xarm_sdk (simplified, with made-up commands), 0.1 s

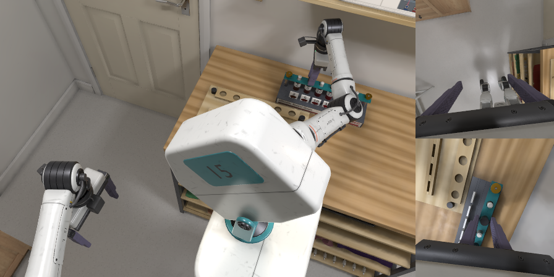R 22 -768 113, 0 0 -100, 19 -98 0, 33. L 432 86 306, 0 0 -100, 0 -100 0, 128. Base. Camera 67 234 1172, 19 -47 -86, -93 -38 0
right.set_servo_cartesian([22.4, -767.9, 112.7, -179.8, 0.0, 10.8])
right.set_gripper_position(218)
left.set_servo_cartesian([432.1, 85.7, 306.5, 180.0, 0.0, 0.1])
left.set_gripper_position(850)
base.move(0.0, 0.0, 0.0)

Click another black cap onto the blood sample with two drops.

right.set_servo_cartesian([36.3, -763.1, 124.9, -179.8, 0.0, 10.6])
right.set_gripper_position(251)
left.set_servo_cartesian([432.2, 85.7, 306.5, 180.0, 0.0, 0.1])
base.move(-0.2, 0.0, 0.0)
